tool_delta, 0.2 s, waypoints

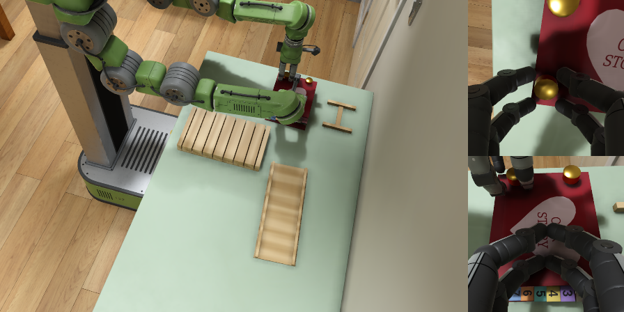R 255 1147 920, 21 70 68, 96 -1 -29, 0, tips 19 -5 146, 18 8 146, -18 5 145, -18 -8 145. L 245 1155 1040, 0 100 0, -14 0 -99, 19, tips 18 18 147, 18 -18 146, -18 -18 147, -18 18 147. Base. Camera 1219, 5 85 52, 100 -6 0

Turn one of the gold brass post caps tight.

R489498510501499501500t500503499i500497498m500497499r500505499 L502500501500500500499i500500500m500500499r500499500 B500500500
